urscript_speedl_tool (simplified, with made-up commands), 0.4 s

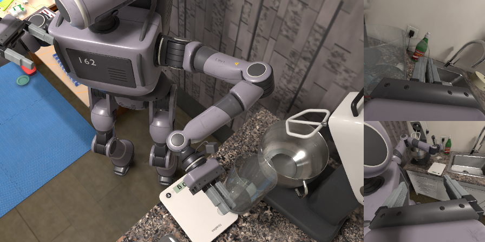R -394 665 644, 87 37 -32, -32 -6 -94, 94. L 113 815 255, 59 16 -79, -75 -25 -62, 12. Camera 1061, 0 85 53, 100 0 0

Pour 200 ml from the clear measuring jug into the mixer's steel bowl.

right: speedl(in_tool([0.000, 0.000, 0.000, 0.00, 0.00, 0.00]), a=5)
right: rq_move(0)
left: speedl(in_tool([-0.138, 0.083, -0.033, 0.30, 0.03, 0.39]), a=5)
left: rq_move(255)
